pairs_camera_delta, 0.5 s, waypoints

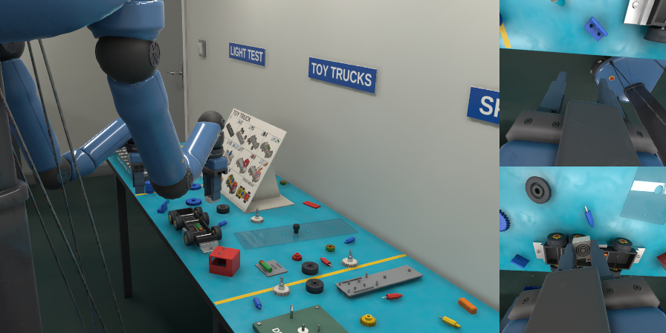R -115 85 1556, -1 95 31, 65 25 -72, 27. L -362 65 1650, -2 95 31, 33 30 -90, 52. Base. Camera 668, 1 -95 -31

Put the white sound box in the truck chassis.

R: position x=-51 y=+12 z=+8 rotation rx=-0.2 ry=+9.1 rz=+3.2 grip=-26 | L: position x=+0 y=+1 z=+3 rotation rx=-0.2 ry=+0.0 rz=+0.0 | base forward=+1 left=+1 turn_left=+0.0
